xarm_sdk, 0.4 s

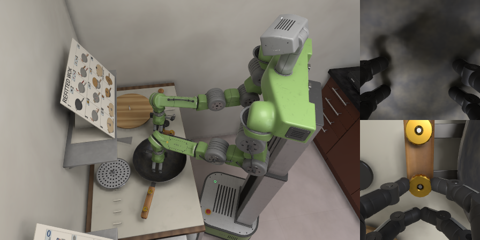R 553 -25 102, 0 0 -100, -11 99 0, 19, tips 19 -17 146, 18 18 146, -18 6 143, -18 -6 143. L 491 166 31, 0 0 -100, 13 -99 0, 70, tips 18 43 147, 18 -43 147, -18 -43 147, -18 43 147. Base. Camera 200 825 1327, 16 -61 -78, -96 -29 2
right.set_servo_cartesian([553.0, -25.3, 101.9, 179.9, 0.0, -173.8])
right.set_gripper_position(127)
right.move_thumb(18.8, -17.0, 146.0)
right.move_index(18.4, 17.7, 146.3)
right.move_middle(-18.4, 6.0, 142.6)
right.move_ring(-18.4, -5.7, 142.6)
left.set_servo_cartesian([490.8, 166.4, 30.8, -179.9, -0.1, 7.4])
left.set_gripper_position(473)
left.move_thumb(18.3, 43.2, 146.8)
left.move_index(18.4, -42.9, 146.8)
left.move_middle(-18.4, -43.0, 146.9)
left.move_ring(-18.4, 43.2, 146.7)
base.move(0.0, 0.0, 0.0)

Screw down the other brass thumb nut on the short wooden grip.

right.set_servo_cartesian([549.0, -39.8, 101.9, 180.2, -0.1, -228.6])
right.set_gripper_position(28)
right.move_thumb(18.8, -4.1, 141.0)
right.move_index(18.4, -1.7, 138.8)
right.move_middle(-18.4, -2.0, 139.1)
right.move_ring(-18.4, 2.2, 139.1)
left.set_servo_cartesian([486.4, 167.1, 17.5, -179.8, -0.1, 7.4])
left.move_thumb(18.3, 43.1, 146.8)
left.move_index(18.4, -43.4, 146.3)
left.move_middle(-18.4, -47.9, 147.5)
left.move_ring(-18.4, 46.8, 148.1)
